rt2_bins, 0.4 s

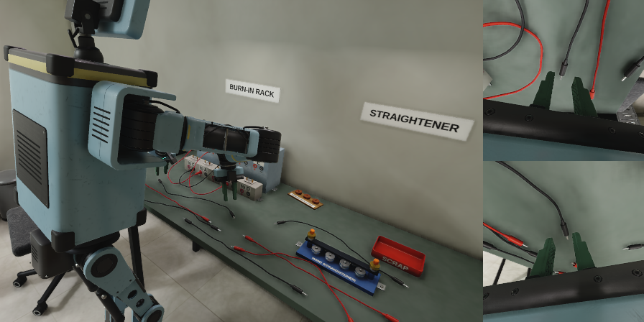R 400 -215 71, -15 -27 -95, 87 -49 0, 28. L 347 170 69, 10 29 -95, -95 30 -1, 28. Base. Camera -321 -797 641, 73 55 -40, 62 -78 7

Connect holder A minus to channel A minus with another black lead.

0 126 123 118 128 128 129 201 130 133 119 130 128 128 208 128 128 128
